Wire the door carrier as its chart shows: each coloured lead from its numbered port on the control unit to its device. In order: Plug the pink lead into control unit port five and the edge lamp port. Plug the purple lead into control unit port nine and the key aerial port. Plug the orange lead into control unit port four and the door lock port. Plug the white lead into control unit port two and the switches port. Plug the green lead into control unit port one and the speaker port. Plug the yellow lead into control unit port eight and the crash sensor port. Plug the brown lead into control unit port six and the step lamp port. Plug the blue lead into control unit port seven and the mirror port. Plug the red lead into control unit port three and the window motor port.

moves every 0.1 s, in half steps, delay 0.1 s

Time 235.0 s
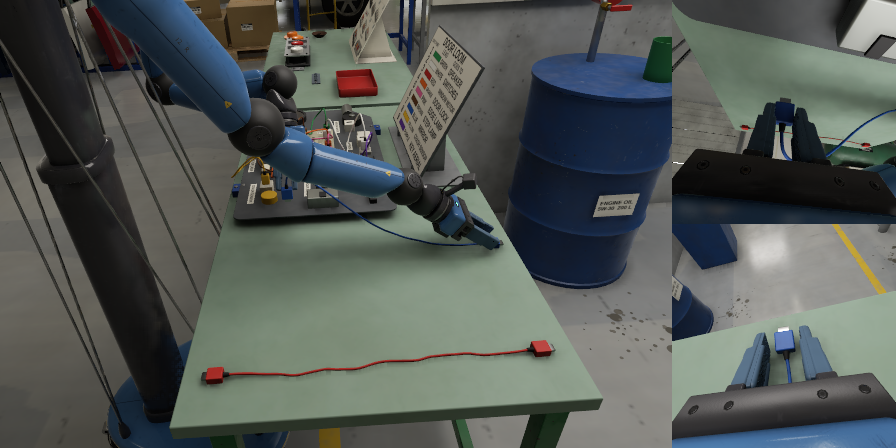C534 R579651458582557499498500400037e464576442 L470628477503582443600500505023e395587542

hold
hold
R500500500500500503463
hold
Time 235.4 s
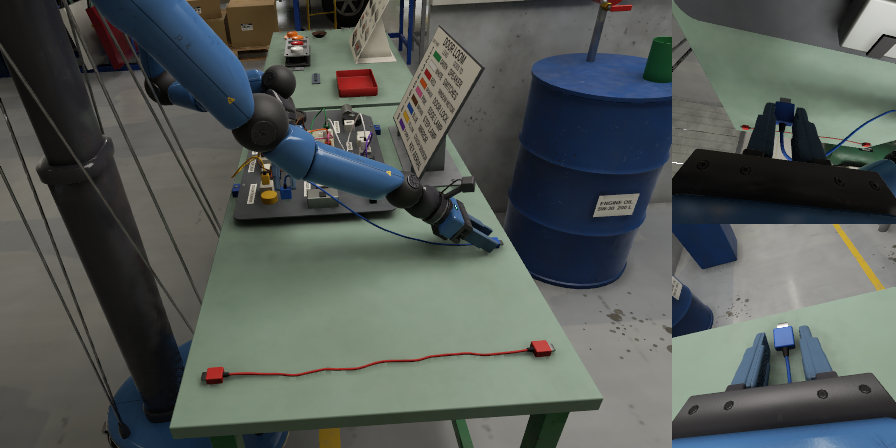C534 R579652458582558499499500400037e467574442 L470628477503582443600500505023e395587542

R500500500500500500500
hold
hold
hold
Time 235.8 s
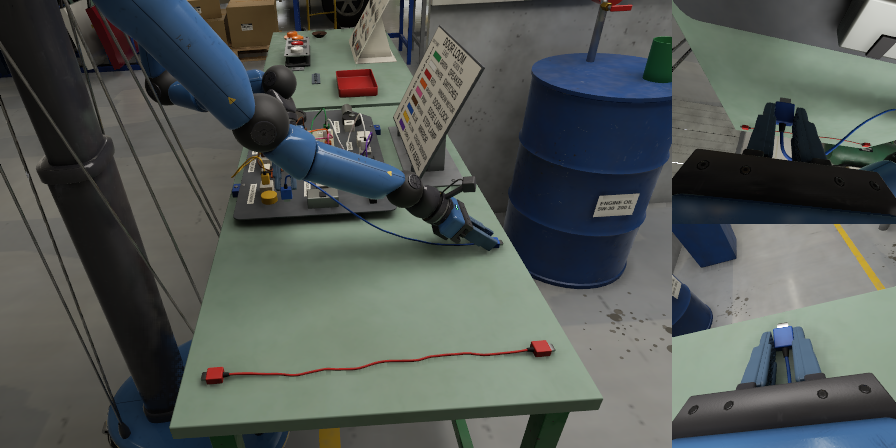C534 R579653458582558499499500400023e467574442 L470628477503582443600500505023e395587542

hold
hold
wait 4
R484484499499502496500
R468468500498504494500 L503500500
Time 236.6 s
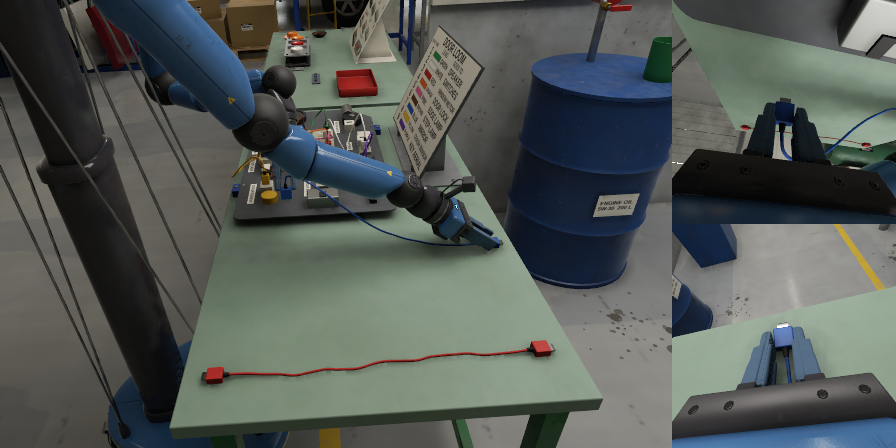C534 R579652458582557498498500400023e467574442 L470628477503582443600500505023e395587542

R459460505502504496500 L513498505
R463456509507506500500 L531496512502498499500
R472460520512508504500 L555494522504498499500
R484464529516512506500 L576490534504498499500
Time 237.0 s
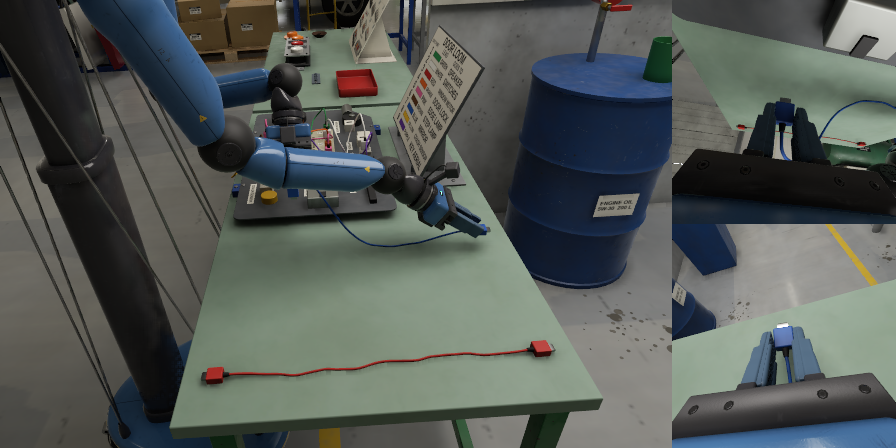C534 R571643459583556497494503400023e452582440 L474627479504582443600499505023e397588540

R491468536520516508500 L595484548504498499500
R495470541521518509500 L603478559507496500500
R494468543521518509500 L599474570507496500500
R488468545523518511500 L592470577506496498500
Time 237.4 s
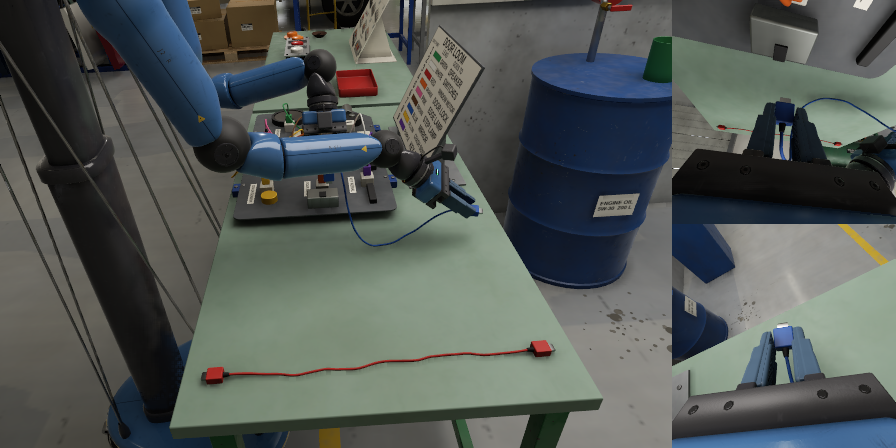C534 R569636468579562496481518403023e449582441 L496623491505584447600499507023e413588536

R484470546523518511500 L585464582506496498500
R482470544521516512500 L577462585507498500500
R479474547519514513500 L570462588506498501500
R475478552522516514500 L561462586504496499500
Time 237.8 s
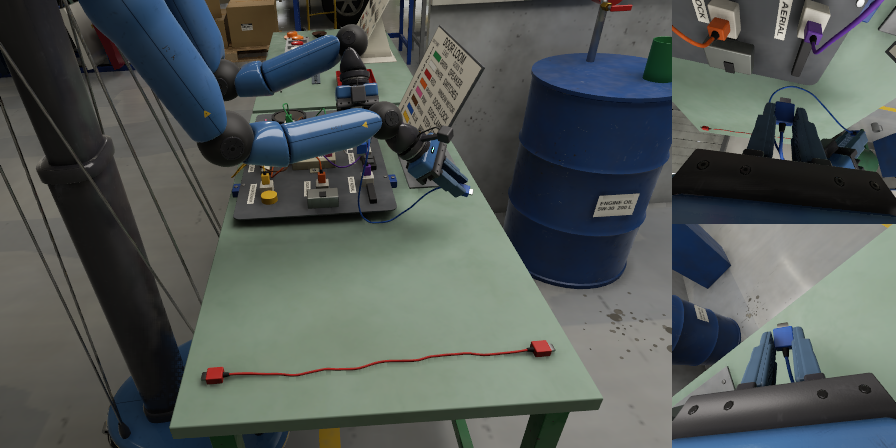C534 R565629478572569497467531411023e450582445 L514615509506586450600499509023e431585537

R467482560524518517500 L551470579
R457484570525520521500 L539480568503498500500
R446488580526524523500 L528488556504498502500
R435492588527528528500 L520496549
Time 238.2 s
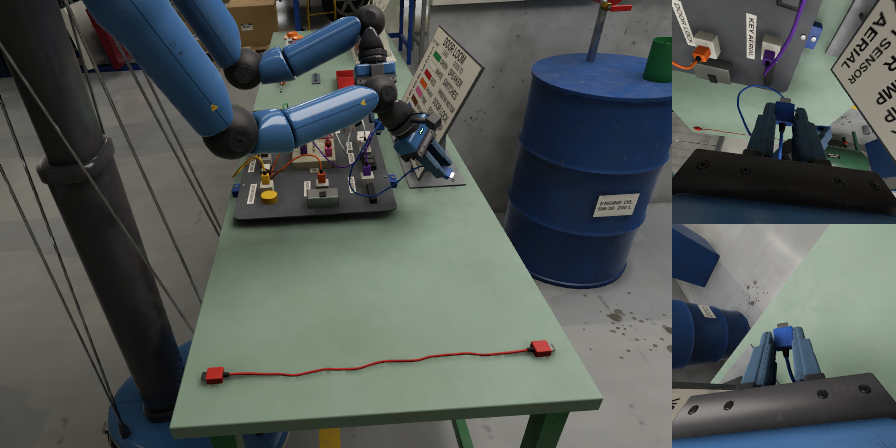C534 R557626492562579501449541424023e452580449 L525610526506587452599499511023e443580542

R424490590526530530500 L518500543
R417488591525530531500 L517500542
R410486588522530534500 L516502543
R405482584517530534500 L516502543503498500500
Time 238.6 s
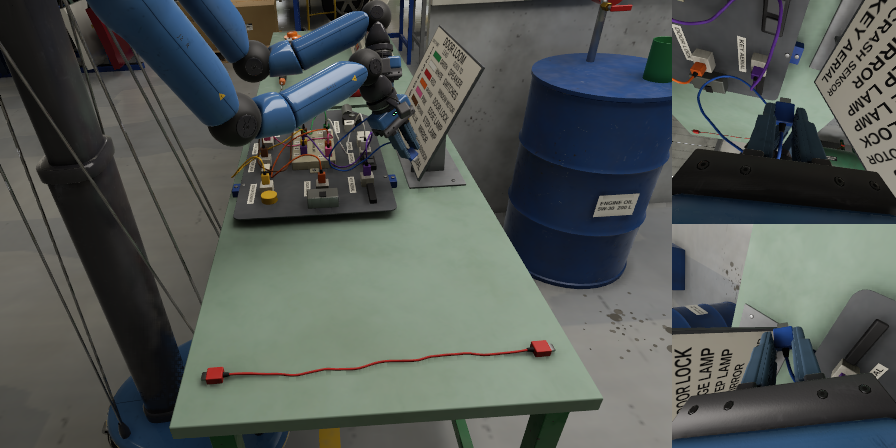C534 R539623512543590505425539447023e453578457 L529610536506588452599499511023e449577546

R399478579512528534500 L514500544
R394476572507528534500 L511500544500498500500
R393470566503528532500 L508500543500498500500
R390468559500528532500 L510500545
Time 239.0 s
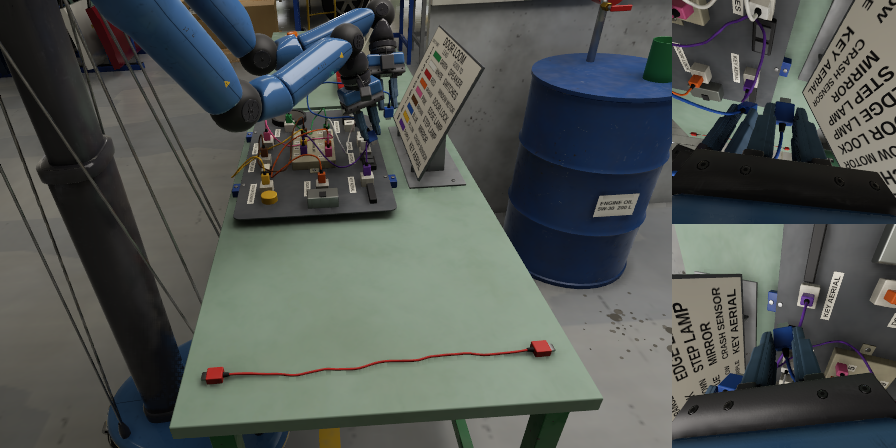C534 R513618531518598505406519471023e452574468 L532610547506588453599500513023e453573552

R387464551496526530500 L510500545
R395464542492524527500 L507498541
R436478524494514516500 L505498524
R480494507497504507500
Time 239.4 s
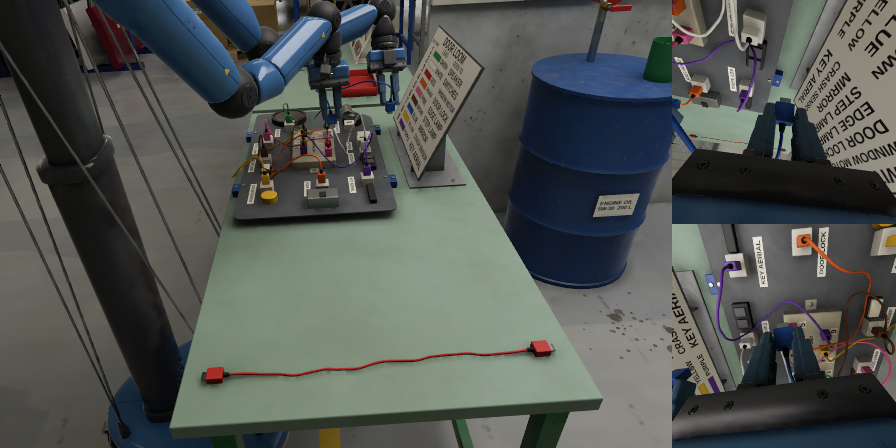C534 R493611540501600500401501486023e450571474 L533610555506588453599500513023e455571555

R499500498
L500498497501500502500
hold
hold
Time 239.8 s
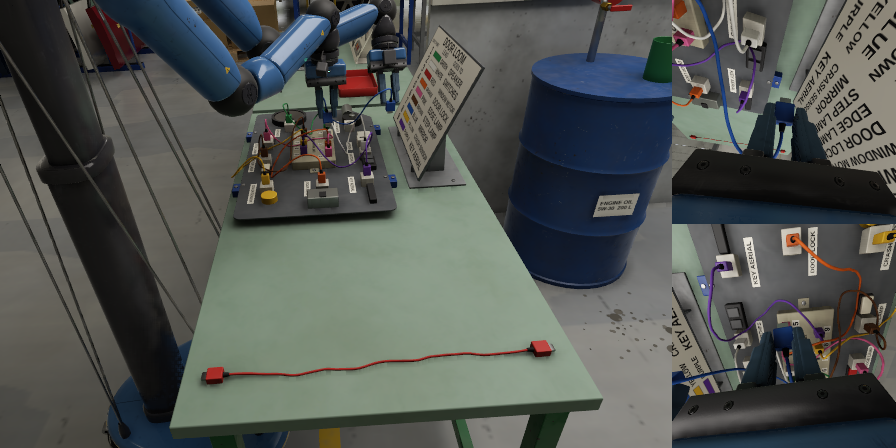C534 R493611539500600499401500487023e450570475 L534610555506588454599500513023e456571556

hold
hold
B500501500
B498505498
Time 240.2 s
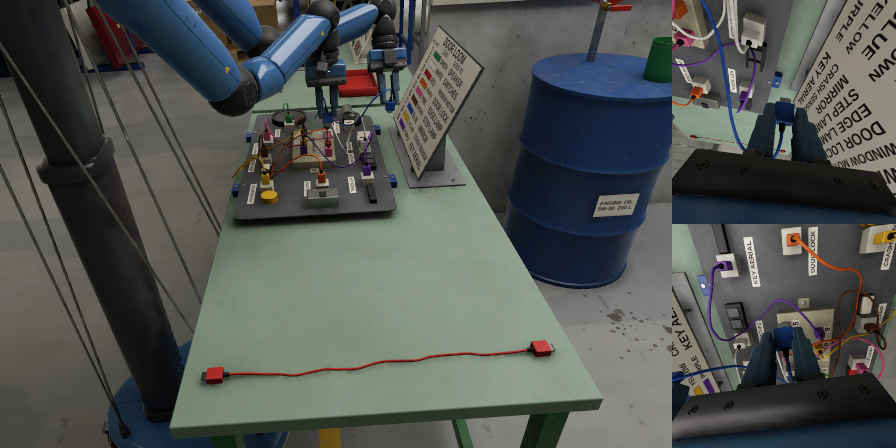C534 R493611540500600499401500487023e450570475 L533610556506588454599500513023e456571556

B494512496
B491520495
B489527493
B486533491
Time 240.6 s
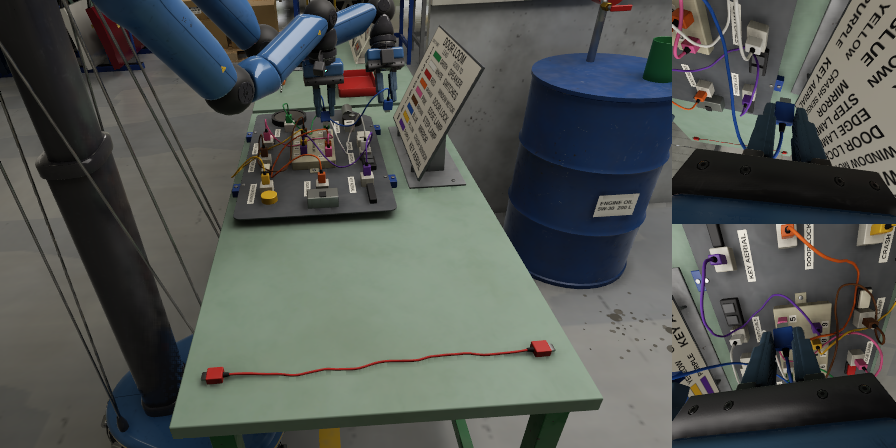C534 R490611543499600500401499488023e447571479 L531610559505589454599500512023e454571560

B484537490
B483539489
B483539489
B483539489
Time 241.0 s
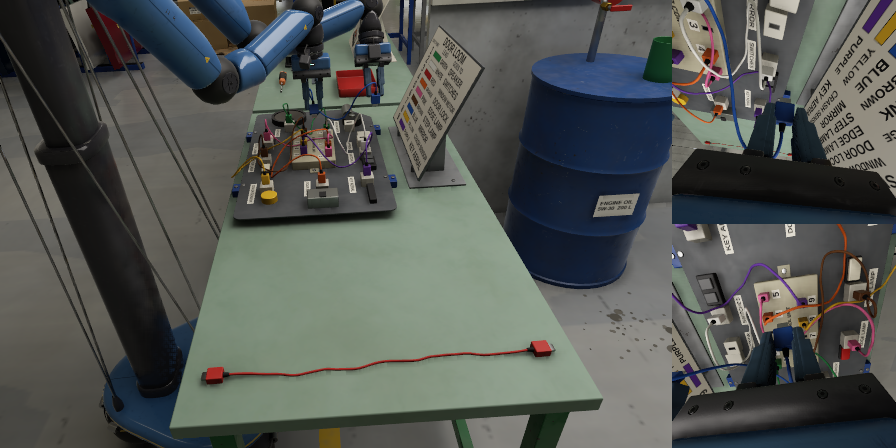C534 R482611557500600499400500491023e438570493 L524610571504588453600500508023e447571573

B484537489
B486534490
B488529492
B490522494
